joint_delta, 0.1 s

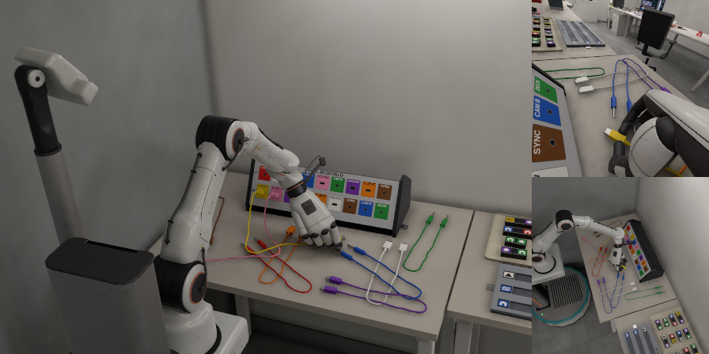R joints 3 41 91 -61 77 144, 645 -186 -1, 31 -21 -93, -75 -66 -10, 3, tips 25 48 154, 26 82 156, 9 64 89, -14 61 79, -31 59 72. Torso joints 442. Base. Camera -919 -698 1178, 79 36 -50, 38 -92 -7

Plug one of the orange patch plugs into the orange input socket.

R500500500500500500501t500499500i500501500m500500500r500500500l501500500 B500500500
